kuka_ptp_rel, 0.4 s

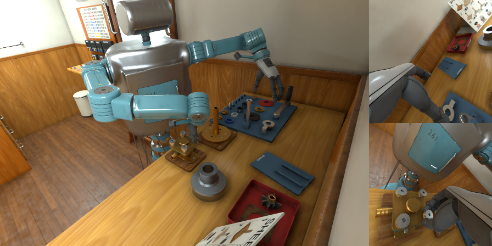R joints 96 5 -95 71 -54 86 86, 414 31 936, 1 0 -100, -92 39 -1, 16, tips 12 30 124, 25 59 125, 6 63 125. L joints 122 86 -99 128 75 -73 45, 444 356 1052, 0 0 -100, -100 0 0, 96, tips 15 12 123, 24 -106 124, 6 -106 125. Torso joints 277. Base. Camera 959 -231 1397, -78 33 -54, 44 89 -9

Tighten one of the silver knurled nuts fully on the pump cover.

R: PTP_REL {A1 0.49, A2 5.18, A3 -0.47, A4 7.51, A5 -1.16, A6 -9.94, A7 12.74}
R: GRIP(0.0)
R: SET_thumb({thumb_x 2.5, thumb_y 4.8, thumb_z -2.5})
R: SET_index({index_x -0.9, index_y -3.3, index_z -1.6})
R: SET_middle({middle_x -0.1, middle_y -4.4, middle_z -2.0})
L: PTP_REL {A1 -0.05, A2 -0.02, A3 -0.04, A4 -0.12, A5 0.00, A6 0.08, A7 -0.08}
